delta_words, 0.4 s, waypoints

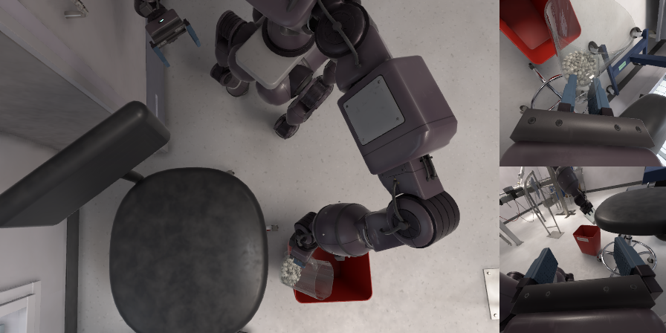R -194 866 459, 55 7 -83, -83 6 -55, 94. L 164 1073 -130, -2 81 -58, -56 -49 -67, 22. Camera 1695, 0 99 15, 100 0 0

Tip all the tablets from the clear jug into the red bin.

R right 0 tipaway 0 L right 25 down 67 near 14 tipaway 1 ccw 9 tipleft 15 close 22
